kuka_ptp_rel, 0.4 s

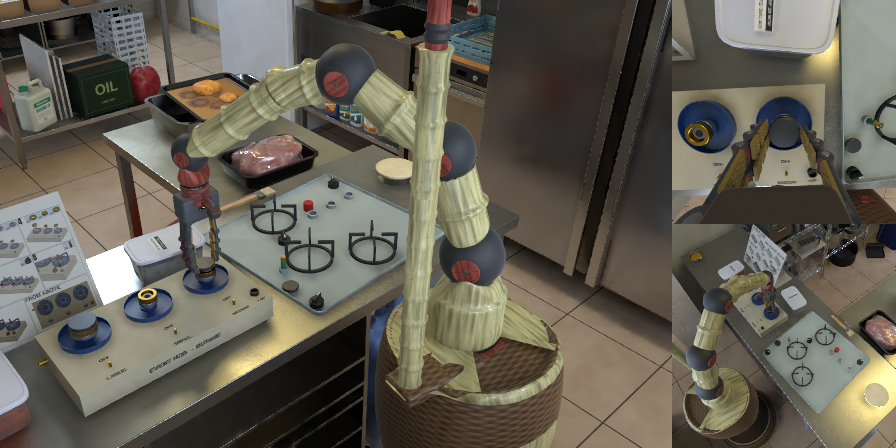R joints -36 19 28 81 0 52 28, 537 366 1017, 0 0 -100, 14 -99 0, 49. Torso joints 254. Camera -733 832 1960, 70 -46 -54, -55 -84 1

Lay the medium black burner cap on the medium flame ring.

PTP_REL {A1 0.04, A2 0.42, A3 0.31, A4 -0.02, A5 0.00, A6 -0.71, A7 -0.04}
GRIP(40.8)
